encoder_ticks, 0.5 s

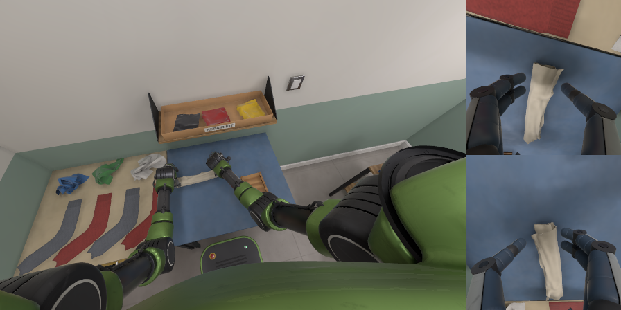R joints -24 16 62 -27 -41 -140, 586 -32 858, 4 0 -100, -100 3 -4, 55, tips 0 -36 145, 12 35 147, -12 35 147. L joints -2 6 74 -9 -39 -166, 571 219 857, 4 0 -100, 99 13 4, 55, tips 0 37 145, 12 -36 147, -12 -35 147. Torso joints 798. Base. Camera 101 -15 1789, 51 -12 -85, -23 -97 0
1772,2229,2750,1746,1578,457,55,0,-36,145,12,35,147,-12,35,147,2030,2119,2894,1944,1605,159,55,0,37,145,12,-36,147,-12,-35,147,798,0,0,2048

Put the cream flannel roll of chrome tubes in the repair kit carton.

1771,2251,2671,1714,1627,500,62,0,-40,145,12,39,147,-12,39,147,2030,2138,2828,1932,1653,174,65,0,42,145,12,-41,147,-12,-41,147,798,0,0,2048
